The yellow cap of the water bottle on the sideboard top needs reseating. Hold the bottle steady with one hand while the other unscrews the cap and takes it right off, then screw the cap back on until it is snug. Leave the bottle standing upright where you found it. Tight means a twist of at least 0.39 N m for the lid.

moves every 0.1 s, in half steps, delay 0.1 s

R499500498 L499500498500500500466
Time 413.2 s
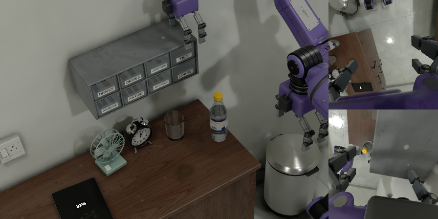C545 R495773616501600500450500587128e570740640 L570784511500600500550500413128e618743445

R504500494500508500500 L493510508505496497500
R515498484500520500500 L486526522514488496500
R529498467500540500500e516492506 L474548539524478491500
R544502451500558500500e515504519 L460570556538468487500
R549514449500568500500e518508525 L450582569546462485500
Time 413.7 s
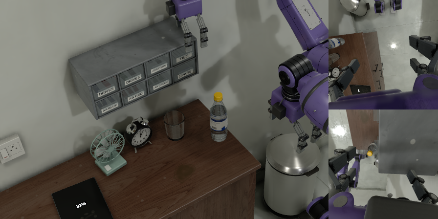C545 R499773610500600500471500596128e572739640 L566791517504599513561508421115e615746444

R552530454499572498500e518512529 L448586574548458485500
R550542461499574498500e519514531 L449584576548458485500
R548552469499574498500e515522533 L450582578548458485500
R544560475497572499500e511526534 L448582579548458485500
R538566482497572499500e512524532 L448582579548458485500
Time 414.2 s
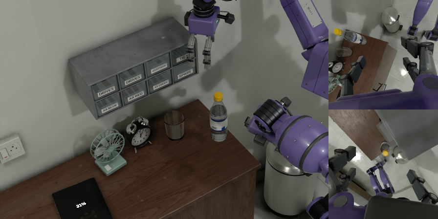C545 R513784599500600500539500592128e578742648 L552815538505582556588523458094e605765440

R536568488500572500500e511522528 L449580581548458485500
R534570489500572500500e509522524 L450578583549458486500
R531570490499572498500e508520523 L451574584549458486500
R528572494499572498500e505520520 L452574586548458485500
R524570495499568498500e502522519 L455566584544460486500
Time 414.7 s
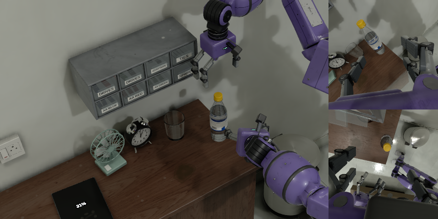C545 R522801596500600500586500552128e581748655 L539834559490554584598518500094e596790440

R522562494500562500500e504514514 L461558578541464488500
R518548496500550500500e508498503 L469542563531470490500
R512532497500532500500 L480526542522480494500
R506516499498516501500 L490512522513488499500
R502506499497506499500 L497506508
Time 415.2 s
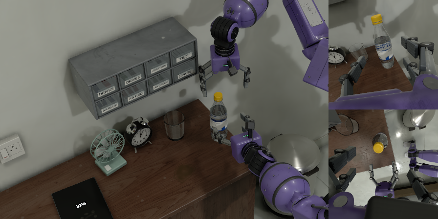C545 R527817595500600501600500501128e583749658 L530848578468526591594500533094e588811449

hold
hold
R500498500500500500460 L497510512
R500498500501500502460 L490520527
R500500500500500500460 L484530542
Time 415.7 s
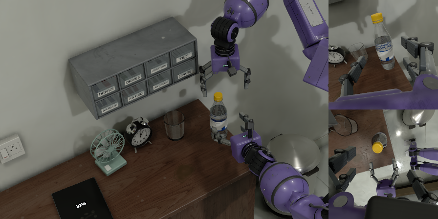C545 R527817595500600499600500499128e583749658 L529850580467526591594500534094e587812451

L480536551
R500500500500500500460 L478536558
R500500500500500500460 L477532559
R501500502500500500460 L479524556
R500500500500500500479 L482516548
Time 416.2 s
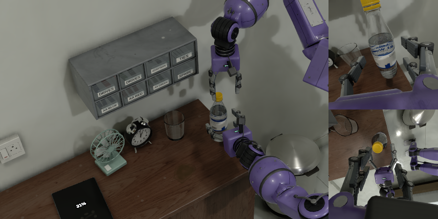C545 R527817595500600500600500499064e583749658 L524859595467525591594500534094e580820464

R500500500 L486508533
L491504519
L497502508
hold
L500500500
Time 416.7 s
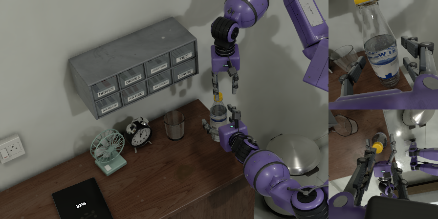C545 R527817595500600500600500499046e583749658 L521861602467526591594500534094e577822473

hold
L500500500500500500460
L501500502500500500460
L500500500500500500460
L500500500
L500500500500500500463
hold
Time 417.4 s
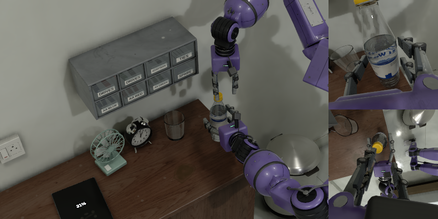C545 R527817595500600500600500499046e583749658 L521861602467526591594500534072e577821473

hold
hold
L500500500500500500500
L501492497
L502486495
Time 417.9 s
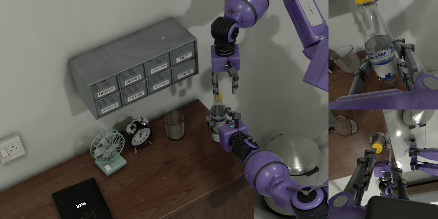C545 R527817595500600500600500499046e583749658 L521861602467526591594500534056e577822473

L510482482
L519486469
L522494461
L522506466
L514514478
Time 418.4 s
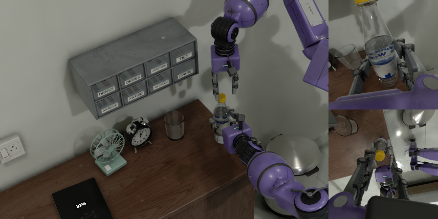C545 R527817595500600500600500499046e583749658 L525858596466526591594500535056e578817466

L505512491
L502506499
hold
hold
R495516504 L500500500
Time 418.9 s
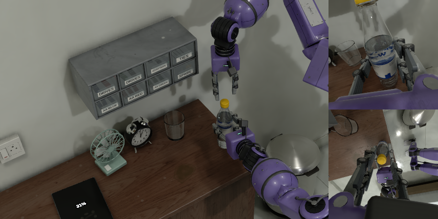C545 R527817595500600500600500499046e583749658 L526861593467526591594500534056e581820463

R493532508
R494540507
R499538503
R502532499
R502522499
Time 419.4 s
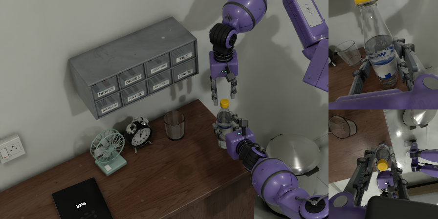C545 R526825596500600500600500499046e582749657 L526861593467526591594500534056e581820463

R500510500
hold
R500500500
hold
R500500500500500500474
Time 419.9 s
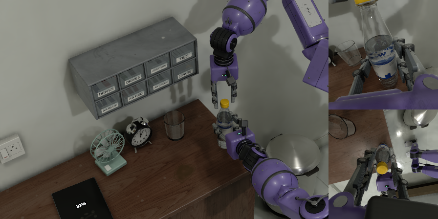C545 R526828596500600500600500499046e582750657 L526861593467526591594500534056e581821463

hold
hold
hold
hold
hold
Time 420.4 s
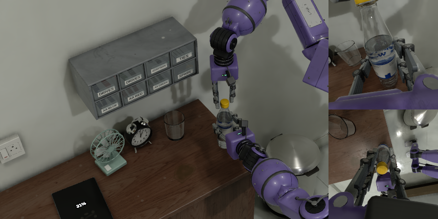C545 R526828596500600500600500499029e582750657 L526861593467526591594500534056e581821463

hold
hold
R500500500500496500500
R497500499500488500500
R497500497500476500500
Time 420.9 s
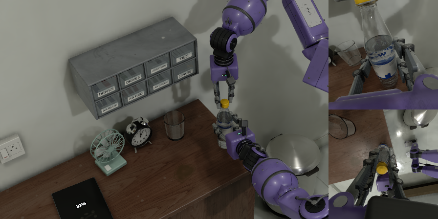C545 R526828596500600500600500500028e582750657 L526861593466526591594500535055e581820463

R495500498500458500500
R493500499500442500500
R492500497501426502500
R491500495501412502500e480528509
R490500493500402500500e476532509
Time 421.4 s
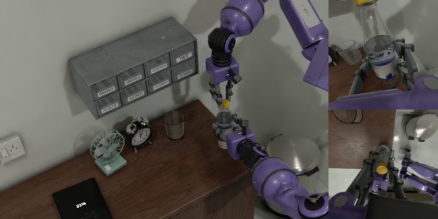C545 R525828595500600500591500540028e579753659 L526861593465525590593500536055e580819464

R490500492500396500500
R493500490500394500500
R497500488501394502500
R499500489501394502500
R499500489500394500500
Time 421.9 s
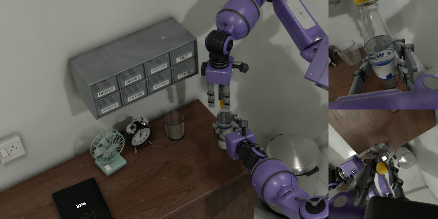C545 R523828592500600500517500599028e573760660 L526861593467525591594500534055e581821463

R502500490500394500500
R505500491500394500500e487518501
R507500492500394500500
R510500493500394500500
R511500495500394500500
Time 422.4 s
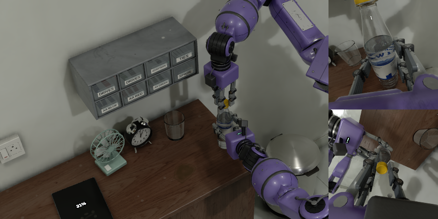C545 R524828590500600499425500566028e570764660 L526861593467526591594500535055e581820463

R510500498501394502500
R511500499502394499500
R510500502502394499500
R511500506500394500500e506506508
R510500508500396500500
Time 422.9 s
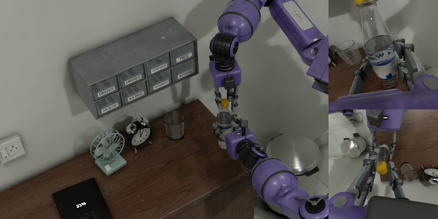C545 R527828589500600500404500472028e570765661 L526861593467525591594500535055e581821463

R509500509501394502500
R507500510503394501500
R503500512503394501500
R501500513502398499500
R501500511500418500500
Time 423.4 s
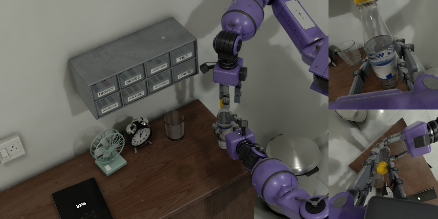C545 R529828591500600499473500404028e574765663 L526861593467525591594500535055e581821463

R499500507501440502500e502508504
R497496503503464501500
R498494501502482499500
R500494500
hold
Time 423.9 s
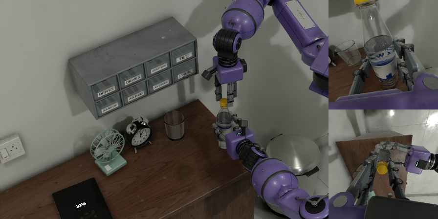C545 R529827593500600500523500403028e574766664 L526861593467525591594500534055e581821463

R500500500
hold
R500498500
R500486500
R500470500
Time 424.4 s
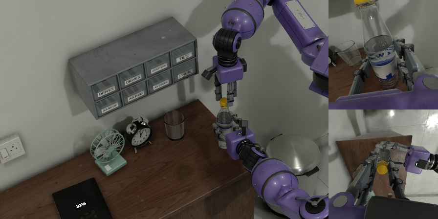C545 R529826593500600500523500403028e574766664 L526861593467525591594500534055e581821463

R500454500
R500444500
R500450500
R500464500
R500482500
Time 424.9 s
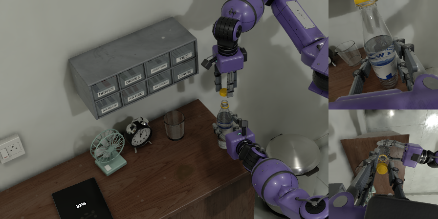C545 R529814593500600500523500403028e573766664 L526861593467525591594500534055e581821463

hold
R500500500
hold
R500502500
R503518501
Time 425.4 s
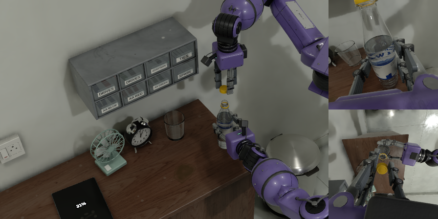C545 R529812593500600500523500403028e572766663 L526861593467525591594500534055e581821463

R503534501
R503546501
R500550500
R500540500
R500528500
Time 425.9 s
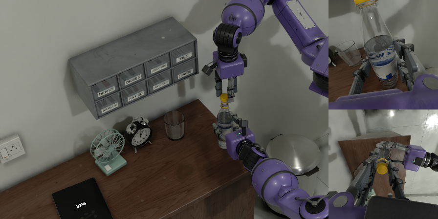C545 R530822593501600500523500403028e574766664 L526861593467525591594500534055e581821463

R500520500
R500514500
R500510500
R500508500
R500506500
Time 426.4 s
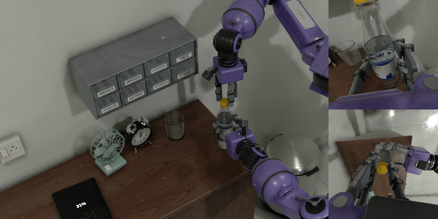C545 R530827593500600500523500403028e575765664 L526861593467525591594500534055e581821463

hold
hold
R499502498500516500500
R500502496500536500500
R499502494500558500500e491504495
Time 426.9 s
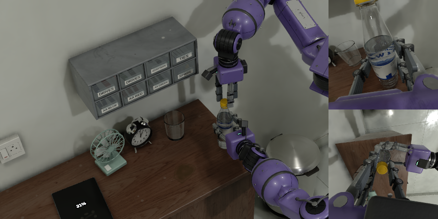C545 R530827593500600499515499401028e575765664 L526861593467525591594500534055e581821463

R498502490500578500500
R497502488500590500500
R495502489500596500500
R493502490500598500500
R492502493500598500500e486504493
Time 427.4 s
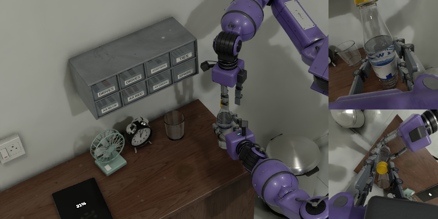C545 R529828590500600500440500420028e573765663 L526861593467525591594500534055e581822463

R490502493500598500500
R489502496500600500500
R488502499502600499500
R488502499502598499500
R487502501500598500500
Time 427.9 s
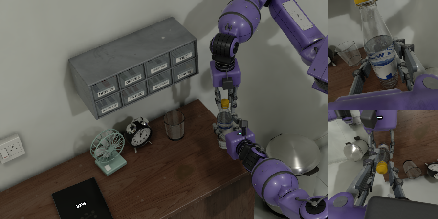C545 R526828588500600500400500502028e570765661 L526861593467525591594500534055e581821463

R489502505500598500500
R492502506500598500500e499500498
R492502506502598499500
R493502508502598499500
R494502511500598500500
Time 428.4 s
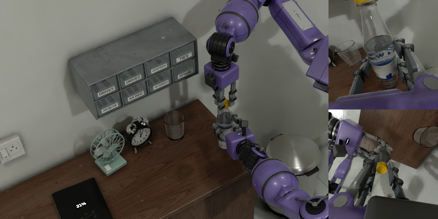C545 R523828590500600500443500582028e570764660 L526861593467525591594500534055e581821463

R497502512500598500500
R499502512500598500500
R501502511502598499500e511488499
R502502510502598499500e511488499
R504502509500594500500e515486500
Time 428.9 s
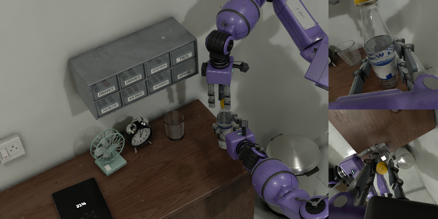C545 R523828593500600500532500595028e573760660 L526861593467525591594500534055e581821463

R506502508500586500500
R507502506500578500500
R506502504500568500500
R505502502500556500500
R503502503500548500500
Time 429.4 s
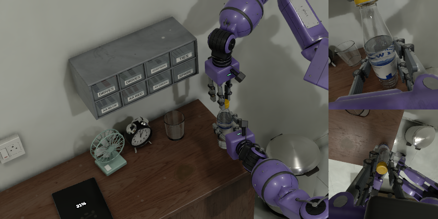C545 R525828595500600500588500548028e578755659 L526861593467525591594500534055e581822463

R503502501500540500500
R503500501500532500500
R501500502500522500500
R500500500500512500500
R500500500500510500500
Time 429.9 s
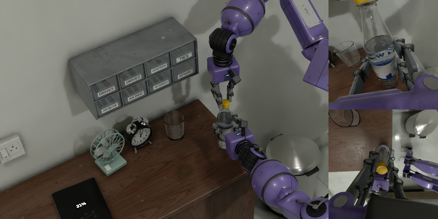C545 R526828595500600500597500524028e580752658 L527861593469525592595500532055e582823463

hold
R500500500500508500500
R500500500500510500500
hold
hold
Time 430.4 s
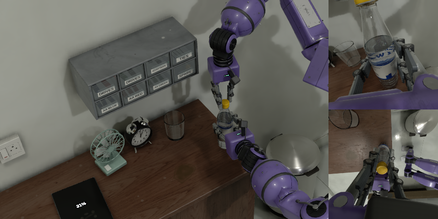C545 R526828595500600500598500520028e580752658 L527861593469525592595500532055e582823463

R498500501500504500517
hold
hold
hold
hold
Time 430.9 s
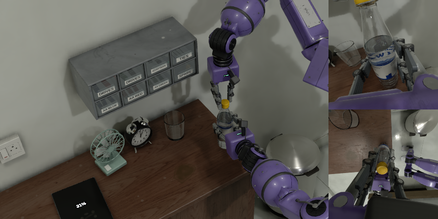C545 R526828595500600500598500520036e580752658 L527861593467525591594500534055e582823463

hold
R502498499500502500500
R502484499
R501464497e504502505
R505436491e503502503 L498492501
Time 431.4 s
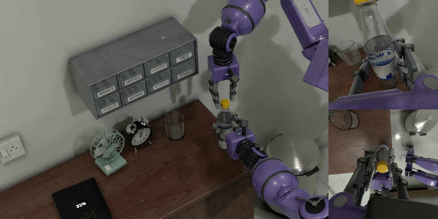C545 R526826595500600500598500518046e580751658 L527861593467525591594500534055e581821463

R510418482 L495486504
R515418475 L489482518
R520430471 L484488532
R515454475 L480498538
R510474482 L478506534
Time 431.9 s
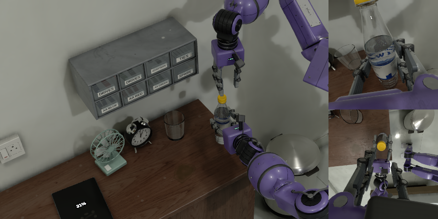C545 R529806589500600500598500518045e579751658 L524858598467526591594500534055e578818467

R505488491 L486512522
R503496497 L495510509
L500506500
hold
hold
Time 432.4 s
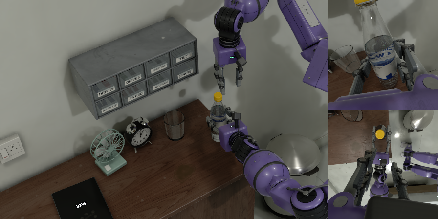C545 R530803588500600500598500518045e577752657 L521861602467525591594500534055e577822473

L500502500500500500539
hold
hold
hold
hold
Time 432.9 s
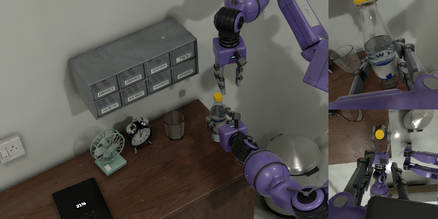C545 R530803588500600500598500518045e577752657 L521861602467525591594500534059e577822473

hold
hold
hold
L504500489
L511498471
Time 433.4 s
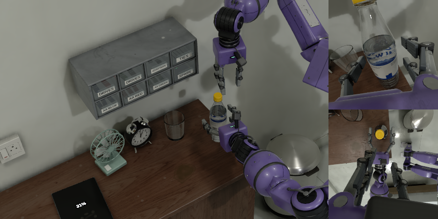C545 R530803588500600500598500518045e577752657 L521861602467525591594500534094e577822473

L521492444
L532482417
L536474406
L532468412
L526470433
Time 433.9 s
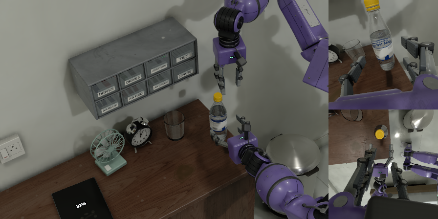C545 R530803588500600500598500518045e578752657 L528856583466526591594500535094e585819456

L517476457
L509486476
L503494492
hold
hold
